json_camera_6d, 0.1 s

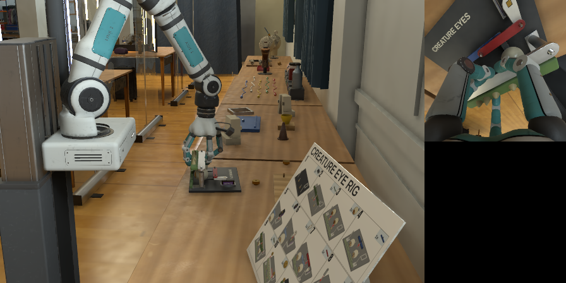R -31 61 1576, -7 96 27, -100 -6 -4, 64, tips 0 -15 140, 17 -13 143, 29 44 146, -29 44 146, -17 -13 143. Base. Camera 551, 0 -96 -26
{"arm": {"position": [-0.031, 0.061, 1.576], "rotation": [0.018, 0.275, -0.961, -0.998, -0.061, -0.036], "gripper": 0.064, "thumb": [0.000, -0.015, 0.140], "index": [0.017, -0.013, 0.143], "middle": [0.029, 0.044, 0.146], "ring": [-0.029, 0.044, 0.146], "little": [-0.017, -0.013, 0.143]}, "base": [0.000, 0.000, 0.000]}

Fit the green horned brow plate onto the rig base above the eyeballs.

{"arm": {"position": [-0.031, 0.066, 1.577], "rotation": [0.018, 0.275, -0.961, -0.997, -0.062, -0.036], "gripper": 0.049, "thumb": [0.000, -0.014, 0.140], "index": [0.010, 0.002, 0.137], "middle": [0.017, 0.023, 0.141], "ring": [-0.017, 0.023, 0.141], "little": [-0.010, 0.003, 0.137]}, "base": [0.000, 0.000, 0.000]}
